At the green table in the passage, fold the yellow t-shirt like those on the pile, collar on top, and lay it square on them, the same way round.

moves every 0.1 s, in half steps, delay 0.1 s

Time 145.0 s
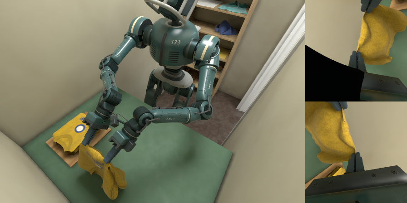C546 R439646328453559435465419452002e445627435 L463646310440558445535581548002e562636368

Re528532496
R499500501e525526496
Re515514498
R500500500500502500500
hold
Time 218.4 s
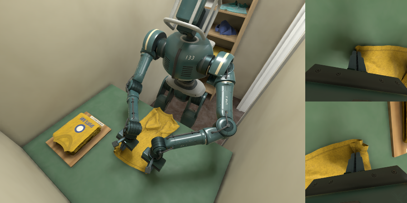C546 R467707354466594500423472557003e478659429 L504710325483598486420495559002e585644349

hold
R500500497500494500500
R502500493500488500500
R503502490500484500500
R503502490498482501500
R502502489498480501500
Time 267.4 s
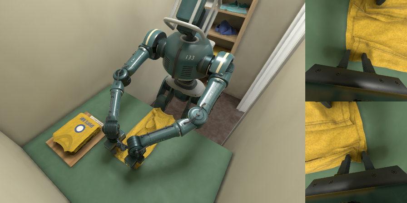C546 R460710354502600499440500420035e463639428 L487710334499600501560500580035e556640360

R500508500
R500508500
L500508500
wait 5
R500508500501500502491 L500508500500500500491
hold
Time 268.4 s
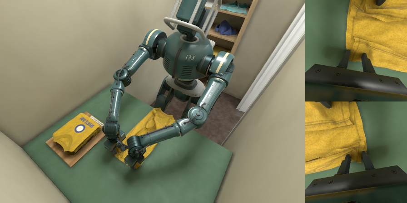C546 R460711354502600499440500420034e463639428 L487710334499600501560500580035e556640360

R500508500500500500491
L503508500502500499492
R500506500500500500492
L500508500500498500492
R499508498500500500493
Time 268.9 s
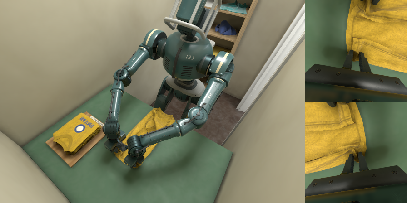C546 R460710354501600499440500420015e463639428 L487710334498600501559500580015e556640360

L501508502502500499495
R500508500502500499497
L500508500500500500497
R500508500500500500497 L500508500500500500500
hold
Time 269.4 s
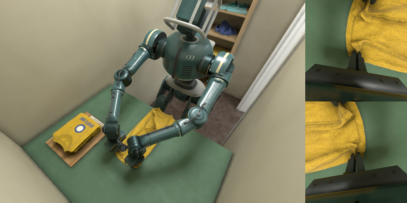C546 R460711354502600499440500420004e464639427 L486710334498600500559501581003e556640360

hold
L500510500500500500497
hold
L502508499
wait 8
R501498502498500501500 L502498503
R502486503497500502500 L505488506498500501500
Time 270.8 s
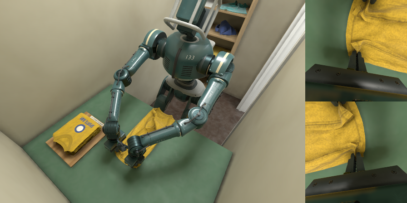C546 R460711354501600499440500420004e464639427 L487710334498600500559501581003e556640360

R505476506497498502500 L506478508497500502500
R504468509495498504500 L507468510495502504500
R506464511495500504500 L507466510495502504500
R508464511495500504500 L508466511495500504500
R510464513492500506500 L511466514494500505500
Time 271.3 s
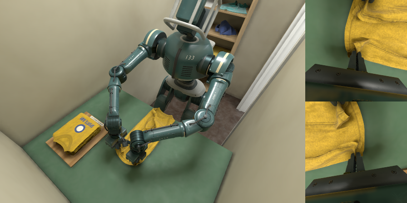C546 R461704356498600495441495420004e456636432 L488704336496600497560505580003e562638355

R510464513490500507500 L512464516492500506500
R511464514490500507500 L512464516490500507500
R512466516490500507500 L513466515490500507500
R513468518490500507500 L513468515490500507500
R513468518490500507500e478482521 L512470516490500507500
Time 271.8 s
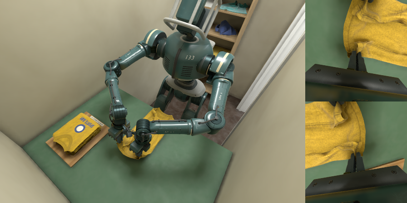C546 R464694359492599486441484421004e448632439 L491694340490599489559515579003e571635350

R513472518492500506500e481482519 L513472518492500506500
R513476515492498506500e485484516 L513474518494500505500
R511478514494500505500 L512478513494500505500
R510482513494500505500 L510482513494500505500
R506490508 L506490508
